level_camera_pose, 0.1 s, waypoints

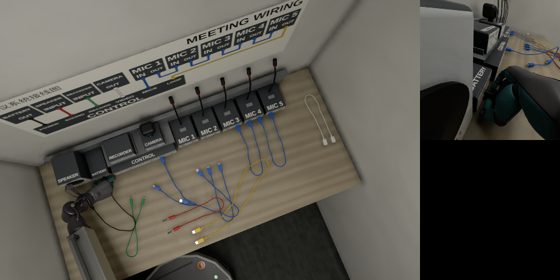R -488 1395 72, -16 89 43, 93 0 36, 9, tips 18 28 104, 18 68 105, 6 36 86, -9 32 78, -19 32 70. Base. Camera 1404, 0 98 18, 100 0 0
R378849268484589543593500536009t500500500i500500500m500500500r500500500l500500500 B500500500

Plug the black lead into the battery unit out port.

R378849268485589544594499534002t500505500i501495499m500501502r500499499l501500500 B499501500
